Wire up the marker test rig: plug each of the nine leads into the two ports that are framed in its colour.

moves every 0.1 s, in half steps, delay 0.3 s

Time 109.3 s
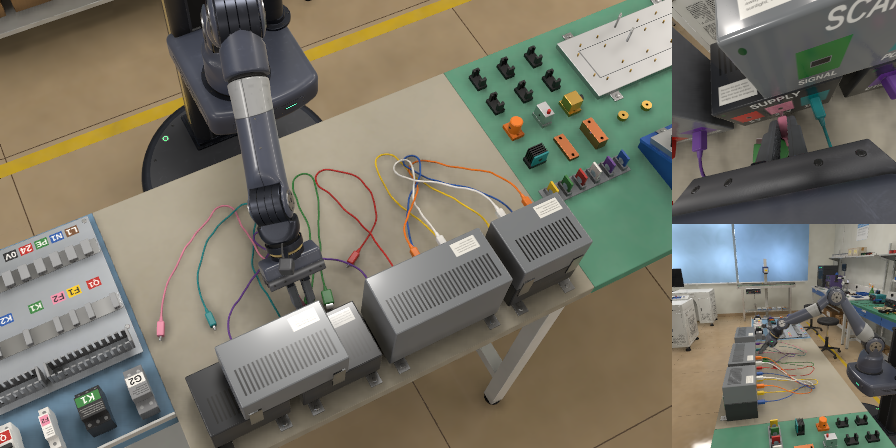C561 R497863401529576442411500455013e464777507

R508498484
R510498478
R512498474
R511498476
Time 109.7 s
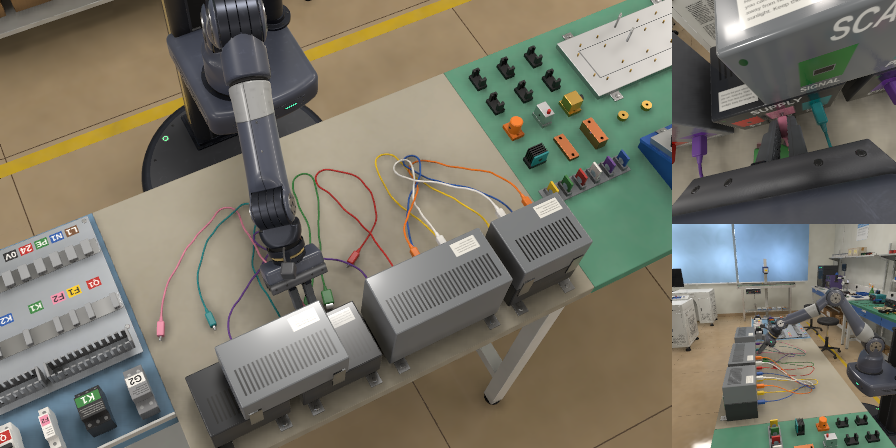C561 R497863399529577443411500455013e464778506

R506498483
R503498492
R497498501
R496498505
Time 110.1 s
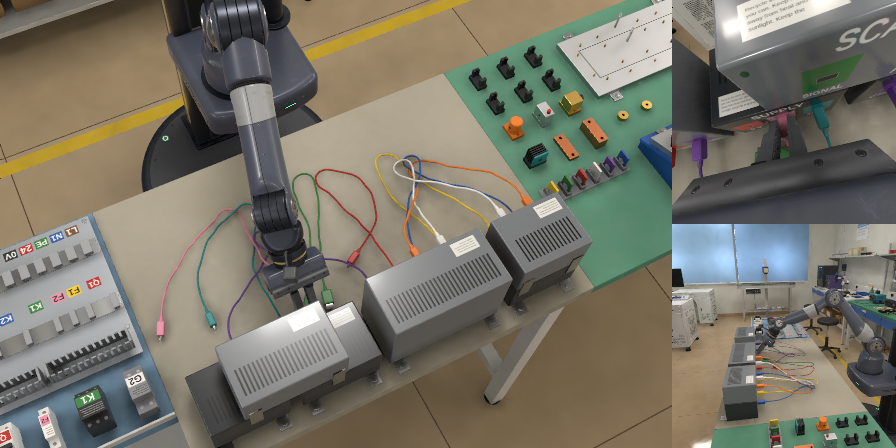C561 R498863398528578444411500455013e465780504

hold
hold
R499498504499500502512
hold
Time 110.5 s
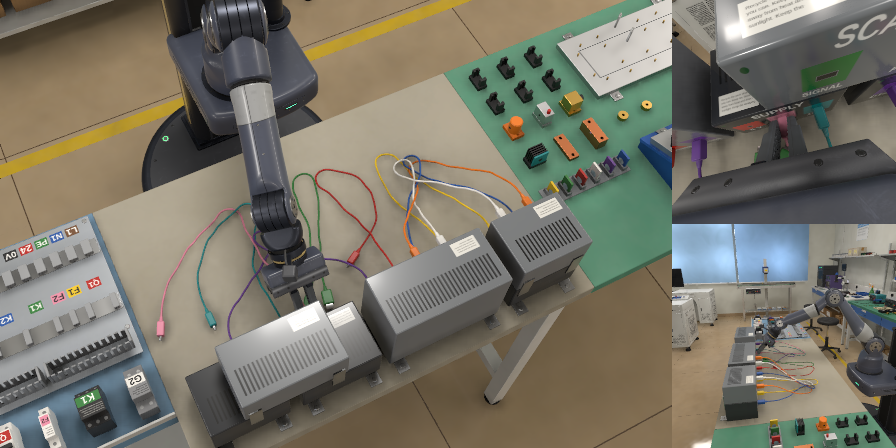C561 R498864398529576442411500455013e464779505

R499496504500500500500
hold
hold
hold
